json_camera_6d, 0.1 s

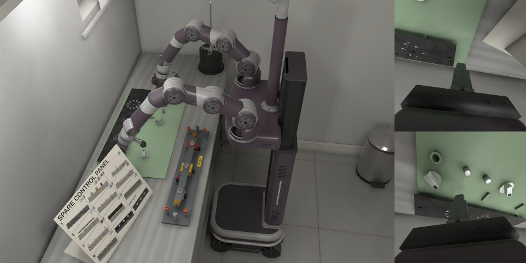R -229 -205 2257, -26 79 56, 42 61 -67, 0. L -382 111 1885, -43 59 68, -17 69 -70, 0. Base. Camera 2309, -3 -72 -69
{"right": {"position": [-0.229, -0.205, 2.257], "rotation": [0.873, -0.059, 0.484, 0.415, 0.610, -0.675], "gripper": 0.000}, "left": {"position": [-0.382, 0.111, 1.885], "rotation": [0.885, 0.421, 0.200, -0.170, 0.692, -0.702], "gripper": 0.000}, "base": [0.000, 0.000, 0.000]}

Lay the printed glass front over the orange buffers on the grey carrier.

{"right": {"position": [-0.269, -0.241, 2.298], "rotation": [0.913, 0.127, 0.388, 0.209, 0.670, -0.712], "gripper": 0.000}, "left": {"position": [-0.435, 0.117, 1.909], "rotation": [0.866, 0.446, 0.226, -0.171, 0.690, -0.704], "gripper": 0.000}, "base": [0.000, 0.000, 0.000]}
